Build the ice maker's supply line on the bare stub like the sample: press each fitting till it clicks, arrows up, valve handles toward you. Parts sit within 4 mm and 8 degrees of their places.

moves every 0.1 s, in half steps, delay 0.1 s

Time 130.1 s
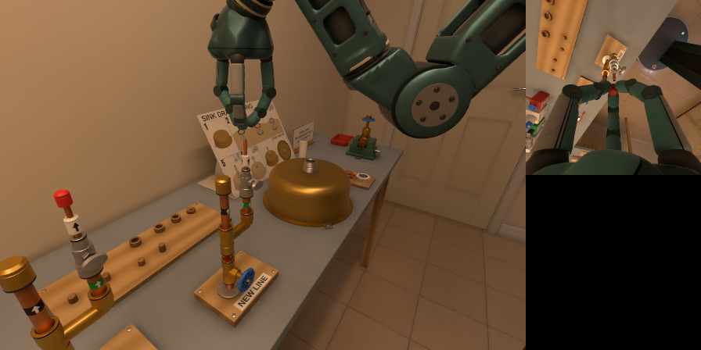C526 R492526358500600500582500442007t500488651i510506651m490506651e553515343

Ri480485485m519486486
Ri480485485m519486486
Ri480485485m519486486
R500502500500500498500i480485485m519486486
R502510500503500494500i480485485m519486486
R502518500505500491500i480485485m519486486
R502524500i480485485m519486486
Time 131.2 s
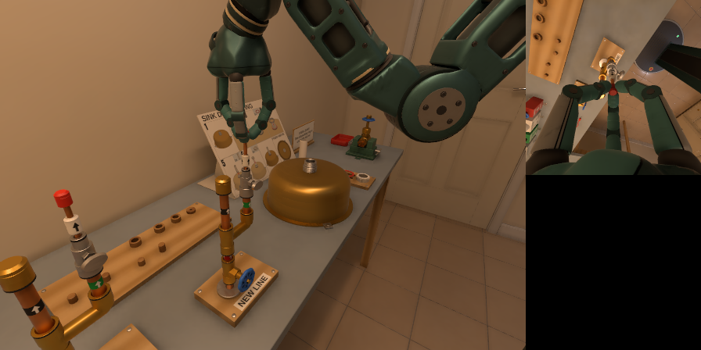C526 R492532358504600502582498442007t500488651i510506651m490506651e555516342

R507514509496500502500i480485485m519486486
R507516509494500503500i480485485m519486486
R507520509494500503500i480485485m519486486
R507522507496500502500i480485485m519486486
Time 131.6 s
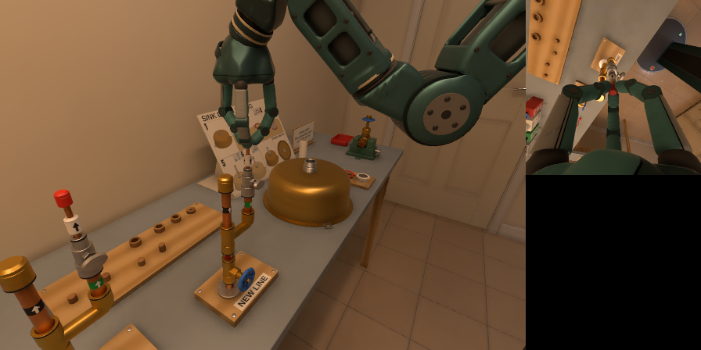C526 R494535360502600499582498442007t500488651i510506651m490506651e558517343

R505524506i481485486m518486487
R502526502i481485486m518487488
R500526500498500498500i481485486m518487488
Rt500517491i478488485m521488485
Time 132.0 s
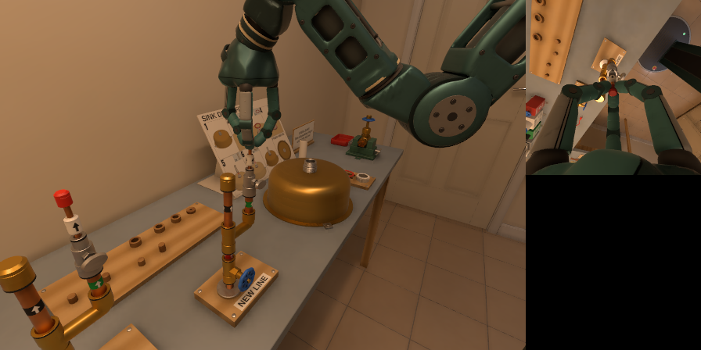C526 R494536361500600499582499442007t500487651i510506651m491505651e560518344

R500522498500500496500
R495514492501500494500
R490504485505500491500
R486498481505500491500
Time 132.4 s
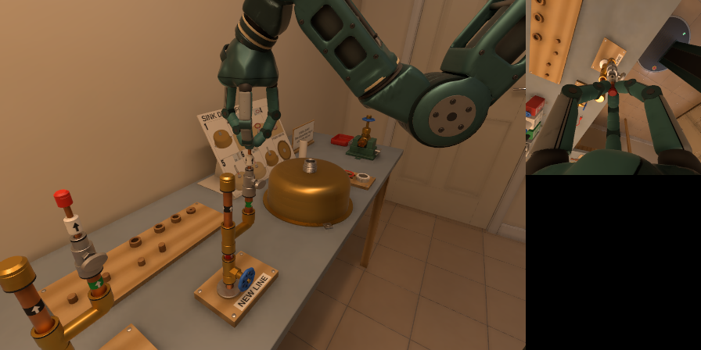C526 R494536360501600499582499442007t500487651i510506651m491505650e560518343

R486496481505500493500
R490498487
R497500492502500498500
hold
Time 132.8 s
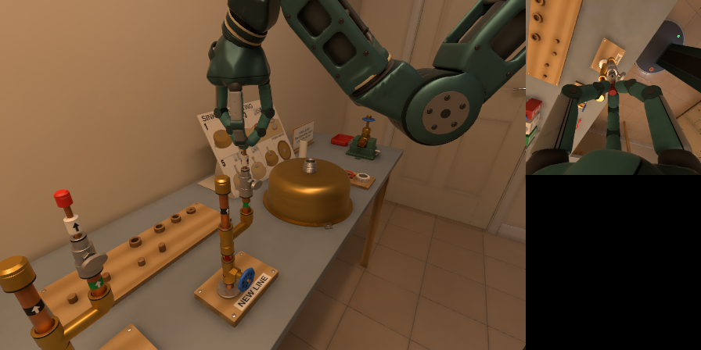C526 R492535358504600502582498442007t500487651i510506651m491505650e556517341

hold
R500502500500500500500
Rt500511495i486492492m513493493
R500500498t500502499i497499499m502499499
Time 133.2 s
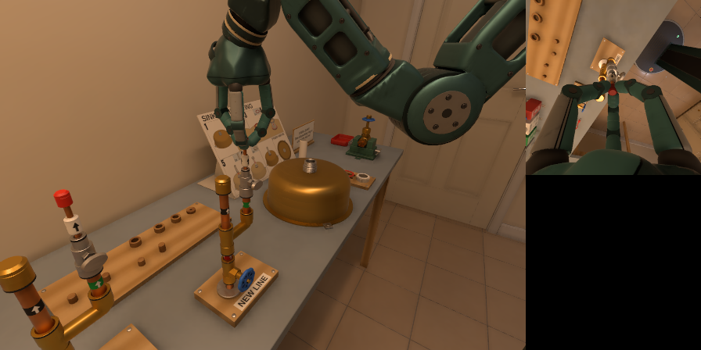C526 R492535358504600503582498442007t500487651i510506651m491505650e556517341

Rt500499500i501500500m499500500
R498498500t500499500i501501500
R498496500t500498499i501501499m499501499
R498490500t500498499i501501499m498501499
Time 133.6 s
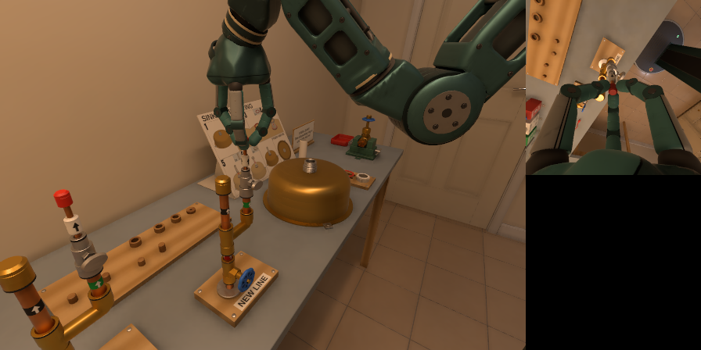C526 R492534358504600503582498442011t500485652i512507652m489506651e556516341

R500482500t500492500i507504500m492504500
R500472500500500502500t500486501i515508500m487507501
R496462504498500502500t500483501i517510501m483510502
R483448510498502504500t500485501i515509501m485509502
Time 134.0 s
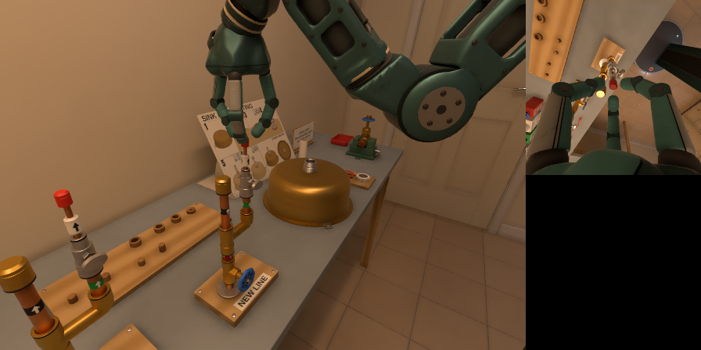C526 R492530358504600503582498442032t500474652i521512652m480511651e555515341

R466438520498506504500
R449432526498508502500
R447436528496508502500
R456448523498506502500
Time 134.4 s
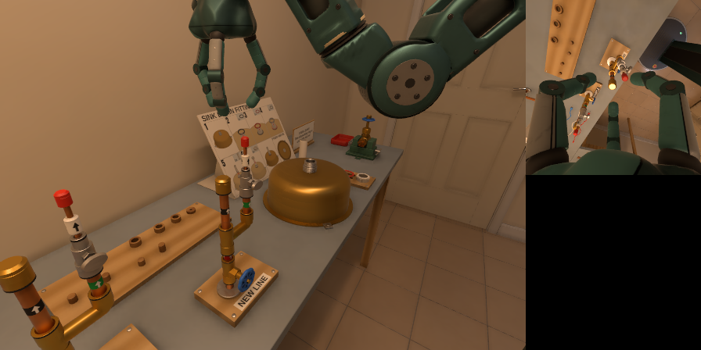C526 R484517362502600501579499439058t500462653i533519653m468518653e545508344

R474466515498504502500m499501500
R487482508500502502500
R496492502500502502500
hold
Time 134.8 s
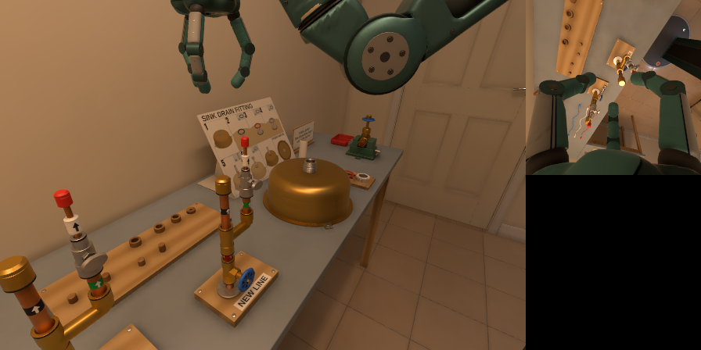C526 R479511365500600500578500437059t500462653i533519653m467519653e538501347

hold
hold
hold
hold
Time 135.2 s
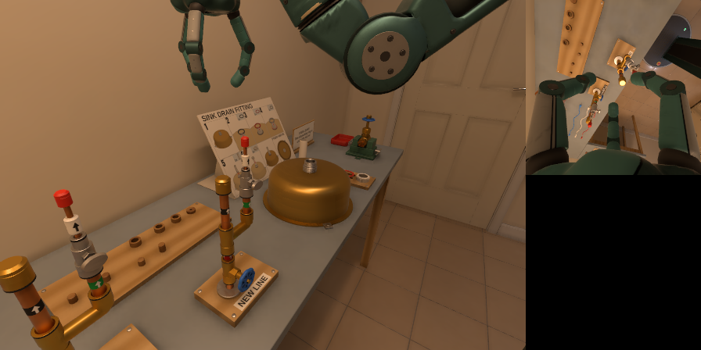C526 R479511364500600500577500436060t500462653i533519653m467519653e538501347

hold
hold
hold
hold
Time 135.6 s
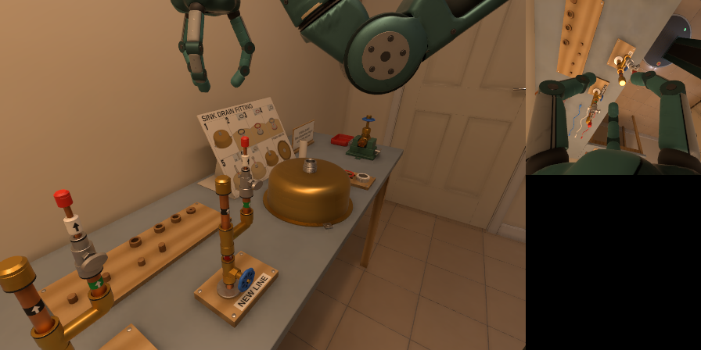C526 R479511364500600500577500437060t500462653i533519653m467519653e538501346

hold
hold
hold
hold
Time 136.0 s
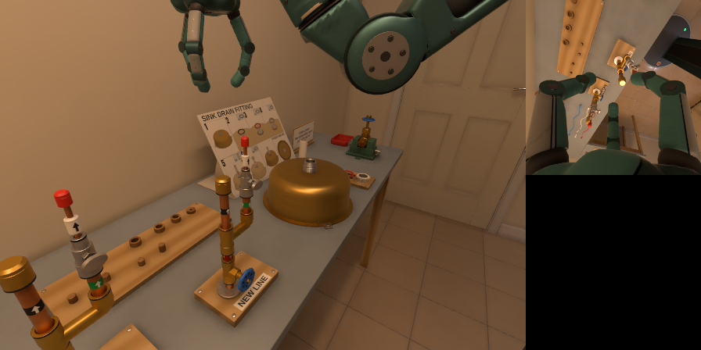C526 R479511364500600500577500437060t500462653i533519653m467519653e538501346

done
